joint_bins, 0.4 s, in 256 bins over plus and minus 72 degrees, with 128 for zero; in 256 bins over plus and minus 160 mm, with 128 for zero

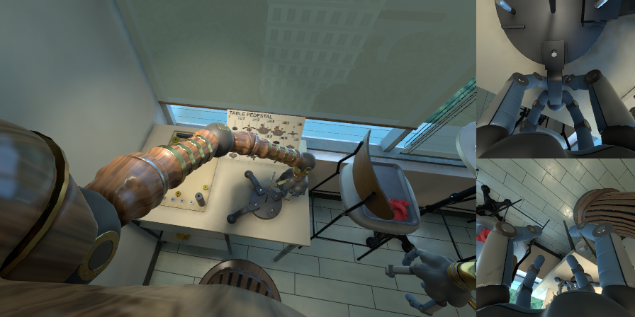R joints 107 88 -128 135 60 -65 -55, 304 -500 1133, 0 0 -100, 0 100 0, 80, tips 0 -50 179, 50 0 179, 0 50 179, -50 0 179. L joints 1 58 -108 60 70 -65 -26, 606 -94 903, -5 6 -100, 7 100 5, 33, tips 0 27 177, 26 -5 177, 4 -26 177, -25 3 176. Torso joints 671. Base. Camera 103 17 1902, 52 17 -84, 31 -95 0

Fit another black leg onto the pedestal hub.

128 128 128 128 128 128 128 104 128 128 128 128 128 128 128 128 128 128 128 128 127 128 128 127 128 128 127 31 126 143 137 147 112 141 143 109 140 110 143 141 128 128 128 128
